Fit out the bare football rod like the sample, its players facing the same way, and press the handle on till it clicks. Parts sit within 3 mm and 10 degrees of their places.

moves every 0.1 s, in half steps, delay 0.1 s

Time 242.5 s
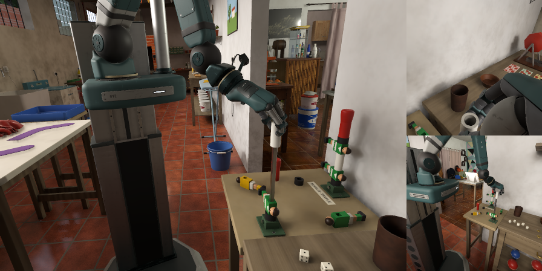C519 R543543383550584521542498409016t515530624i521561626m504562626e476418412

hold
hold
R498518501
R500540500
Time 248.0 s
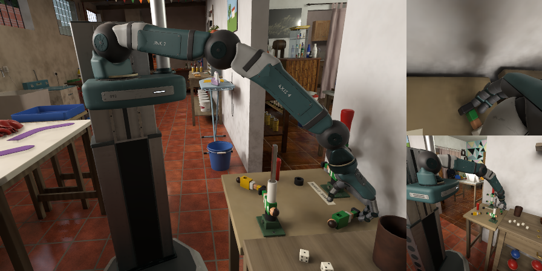C519 R599607392488595528578527443071t515504624i521590626m504590626e513496412

R492500515496488502500
R489500514496488502500
R489498514496488502500
R488498513496488502500
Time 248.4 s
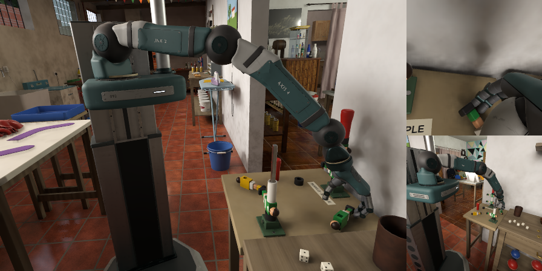C519 R597607395485596524582526449071t515504624i521590626m504590626e514493413

R488500511496488502500
R488500511496488502500
R486500512497488504500
R485500510497488504500
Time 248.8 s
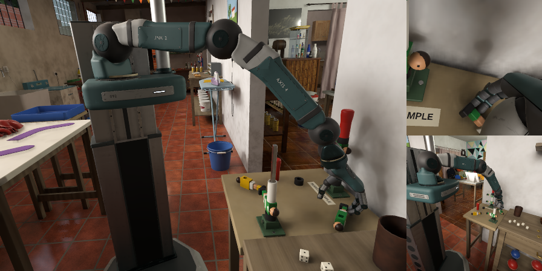C519 R594607397481596520586526456071t515504624i521590626m504590626e514490414

R484498508496488502500
R484498508496488502500
R484500508496488502500
R485500505496488502500
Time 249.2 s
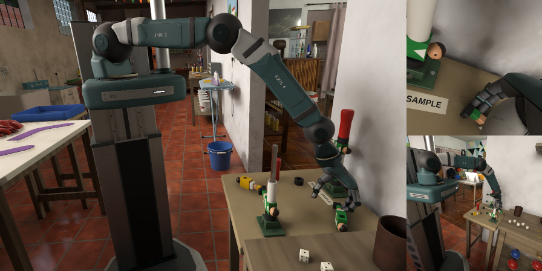C519 R590607399478596515589526464071t515504624i521590626m504590626e515486415

R484500504496488502500
R481500503497488504500
R483500502497488504500
R484500499496490502500
